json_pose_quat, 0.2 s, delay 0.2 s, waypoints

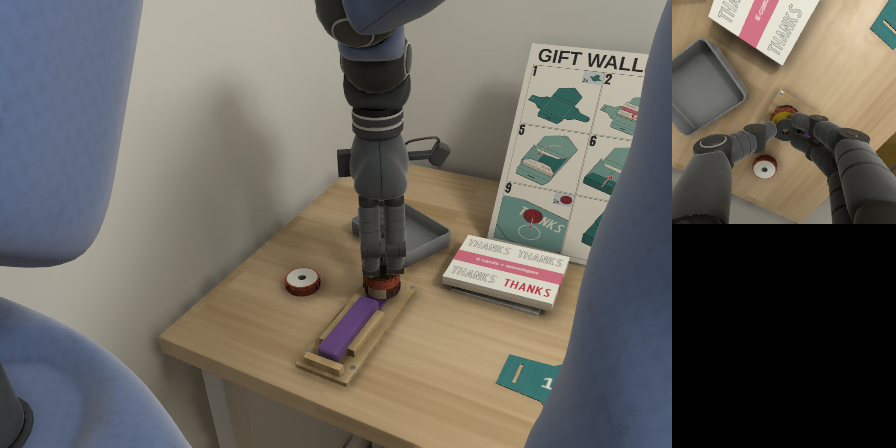R 565 201 71, 0 -1 -100, -75 -66 1, 17, tips 0 -21 176, 15 18 177, -15 19 178. Camera 33 -228 553, 61 58 -53, 66 -75 -6
{"arm": {"position": [0.565, 0.201, 0.071], "rotation": [0.004, 0.911, -0.411, -0.001], "gripper": 0.017, "thumb": [0.000, -0.021, 0.176], "index": [0.015, 0.018, 0.177], "middle": [-0.015, 0.019, 0.178]}}

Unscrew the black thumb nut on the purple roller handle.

{"arm": {"position": [0.564, 0.202, 0.072], "rotation": [0.002, 1.000, -0.011, -0.002], "gripper": 0.002, "thumb": [0.000, 0.002, 0.166], "index": [0.015, 0.001, 0.170], "middle": [-0.015, 0.000, 0.170]}}
